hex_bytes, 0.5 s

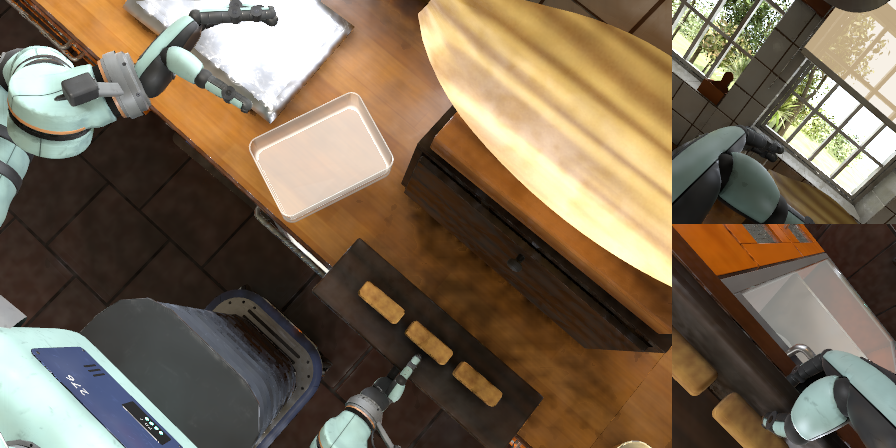R 131 1053 -44, 65 -17 74, 11 99 13, 13, tips 13 28 104, 17 53 105, 3 53 106. L -85 550 268, 97 8 -21, -21 -5 -98, 81, tips 13 10 103, 18 -89 104, 3 -89 105. Camera 1999, -1 98 18, 100 1 0

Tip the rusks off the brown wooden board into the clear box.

7F37C281680680E7FDFFF8008008008008008008008008008018047FE800800800000800800800800800800800800800
